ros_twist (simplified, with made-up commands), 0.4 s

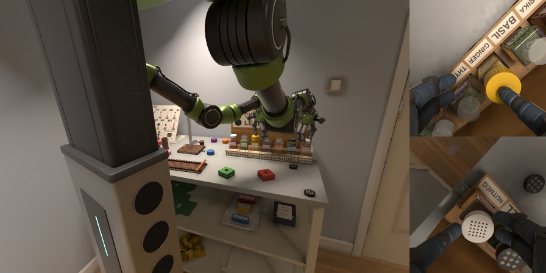R 784 -215 121, 0 0 -100, -91 41 0, 39, tips 0 -28 145, 12 28 147, -12 28 146. L 698 10 133, 3 1 -100, 57 82 3, 53, tips 0 35 144, 12 -35 147, -12 -35 147. Base. Camera -277 -403 478, 73 61 -31, 63 -78 -6

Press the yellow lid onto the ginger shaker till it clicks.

right_twist: {linear: {x: 0.002, y: -0.001, z: -0.002}, angular: {x: 0.00, y: 0.00, z: 0.00}}
right_gripper: {position: 0.034}
right_thumb: {thumb_x: 0.000, thumb_y: -0.007, thumb_z: 0.001}
right_index: {index_x: 0.000, index_y: -0.016, index_z: 0.000}
right_middle: {middle_x: 0.000, middle_y: -0.012, middle_z: 0.000}
left_twist: {linear: {x: 0.000, y: 0.001, z: 0.024}, angular: {x: 0.00, y: -0.01, z: 0.00}}
left_gripper: {position: 0.054}
left_thumb: {thumb_x: 0.000, thumb_y: 0.003, thumb_z: 0.002}
left_index: {index_x: 0.000, index_y: 0.000, index_z: 0.000}
left_middle: {middle_x: 0.000, middle_y: 0.000, middle_z: 0.000}
cmd_vel: {linear: {x: 0.000, y: 0.000}, angular: {z: 0.000}}
